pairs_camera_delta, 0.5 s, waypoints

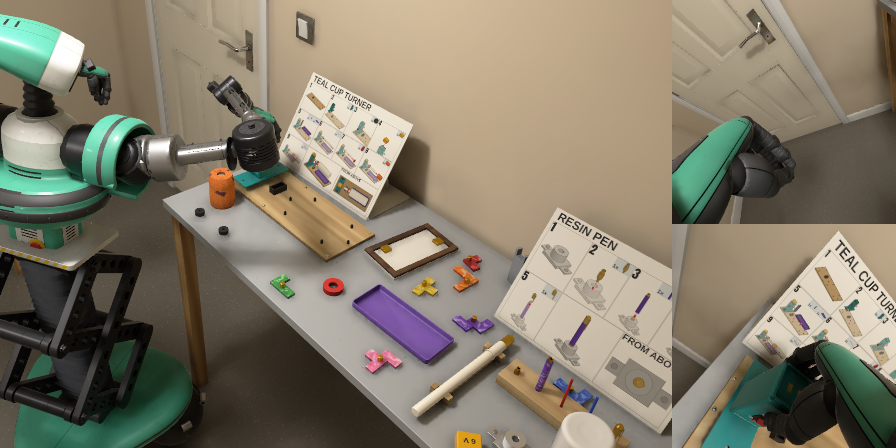R -226 -240 1819, -2 82 57, 73 -37 57, 47, tips 16 18 124, 21 80 126, 5 80 125, -12 80 122, -28 83 110. L -707 -371 1866, -6 78 62, -50 51 -70, 0, tips 14 -45 124, 21 -54 126, 4 -53 125, -13 -51 122, -27 -53 109. Base. Camera 1068, 6 -79 -61

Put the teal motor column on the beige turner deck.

R: position x=+2 y=+4 z=+1 rotation rx=+0.0 ry=+0.1 rz=-0.1 grip=-15 thumb thumb_x=+3 thumb_y=+45 thumb_z=-18 index index_x=-1 index_y=-26 index_z=-5 middle middle_x=-1 middle_y=-15 middle_z=-4 ring ring_x=+0 ring_y=-7 ring_z=-1 | L: position x=+0 y=+0 z=+0 rotation rx=-0.1 ry=-0.2 rz=-0.1 thumb thumb_x=+1 thumb_y=-3 thumb_z=+0 index index_x=+0 index_y=+2 index_z=-1 middle middle_x=+0 middle_y=+1 middle_z=-1 ring ring_x=+0 ring_y=+0 ring_z=+0 little little_x=+0 little_y=+0 little_z=+0 | base forward=+0 left=+0 turn_left=+0.1
